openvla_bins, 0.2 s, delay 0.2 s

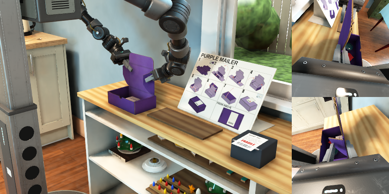R 25 -87 1664, -57 26 78, 75 -23 62, 36. L -74 -147 1785, 56 71 -42, -75 23 -62, 3. Base. Camera 634, -1 -94 -34

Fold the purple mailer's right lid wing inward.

128 126 133 128 129 128 31 128 128 128 128 128 128 1 128 128 128
